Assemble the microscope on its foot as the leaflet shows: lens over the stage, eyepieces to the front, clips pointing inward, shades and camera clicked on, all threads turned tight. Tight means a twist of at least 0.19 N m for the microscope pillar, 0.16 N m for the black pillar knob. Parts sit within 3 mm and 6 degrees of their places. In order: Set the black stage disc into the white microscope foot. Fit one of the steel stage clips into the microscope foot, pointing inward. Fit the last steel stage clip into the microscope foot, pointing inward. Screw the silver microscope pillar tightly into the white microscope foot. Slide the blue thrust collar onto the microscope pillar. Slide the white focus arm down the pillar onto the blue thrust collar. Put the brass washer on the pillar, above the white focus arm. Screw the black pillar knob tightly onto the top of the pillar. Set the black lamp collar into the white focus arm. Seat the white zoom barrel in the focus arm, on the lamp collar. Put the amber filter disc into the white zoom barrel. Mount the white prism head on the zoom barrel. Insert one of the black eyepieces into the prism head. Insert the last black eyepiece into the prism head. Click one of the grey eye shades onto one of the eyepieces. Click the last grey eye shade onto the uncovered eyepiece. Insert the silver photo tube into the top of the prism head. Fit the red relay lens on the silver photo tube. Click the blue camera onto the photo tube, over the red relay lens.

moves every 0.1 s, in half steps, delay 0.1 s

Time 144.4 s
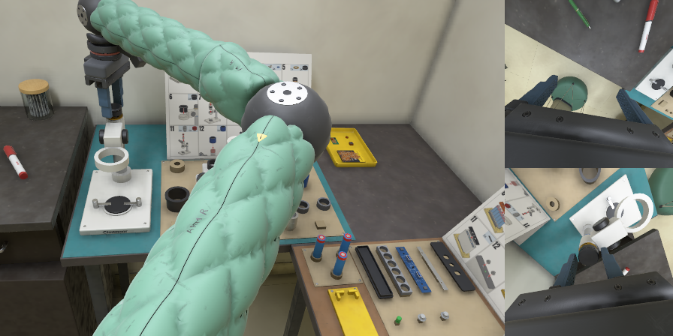C536 R434618459500600500487500401044e520565365 L357609402500600500590500543110e249589347

R503496495500404500500
R503496495500396500500e488522509
R503498495500396500500
R501496498500394500500e484516510
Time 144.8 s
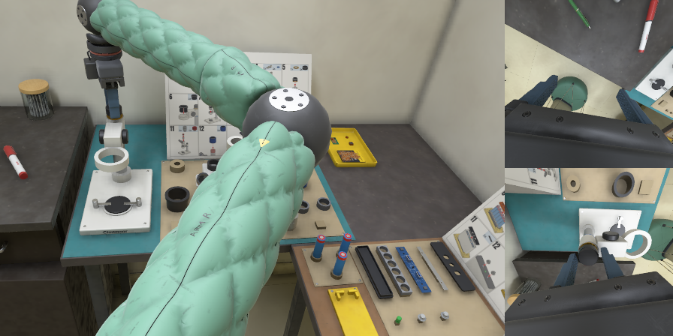C536 R434618459500600500559500419044e521568365 L357609402500600500590500543110e249589347

R501498498500394500500
R503498495500396500500e486518510
R503498495500396500500
R503494497500396500500e486518510
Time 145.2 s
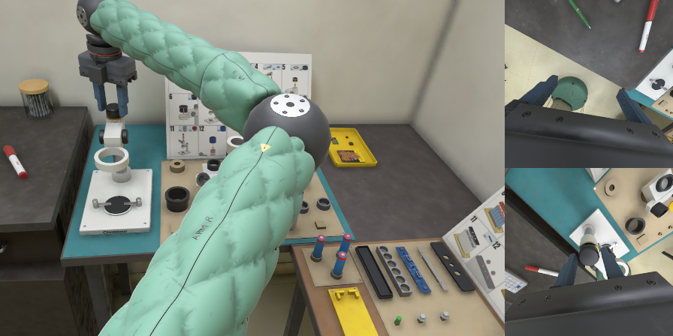C536 R434618459500600500599500487044e521570365 L357609402500600500590500543110e249589347

R503496497500396500500
R503498497500396500500e487514507
R503500497500396500500
R504496499500394500500
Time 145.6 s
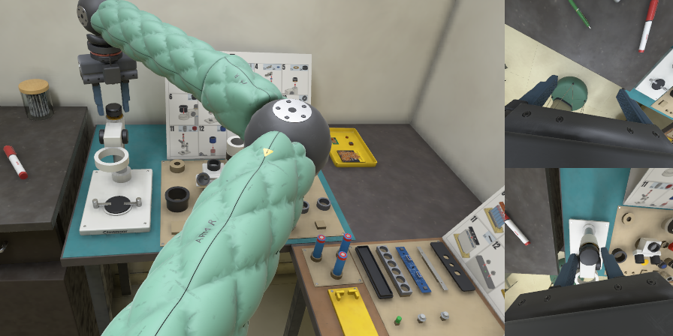C536 R435618459500600500584500554044e521571365 L357609402500600500590500543110e249589347

R502498500500396500500e482512511
R502498500502396500500
R503494497502396500500
R503498497500392498500e485516508
